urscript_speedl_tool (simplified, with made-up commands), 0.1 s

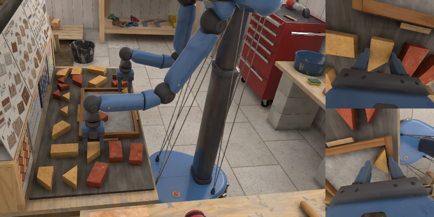R -134 907 1570, 0 100 0, 98 1 19, 49. L -219 921 1067, 0 100 0, 98 0 19, 56. Base. Camera 971, 5 54 84, 100 -10 0

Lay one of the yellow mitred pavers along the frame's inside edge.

right: speedl(in_tool([0.000, 0.000, 0.000, 0.00, 0.00, 0.00]), a=5)
right: rq_move(122)
left: speedl(in_tool([0.000, 0.000, 0.000, 0.00, 0.00, 0.00]), a=5)
left: rq_move(151)
set_base([0.000, 0.000, 0.00])
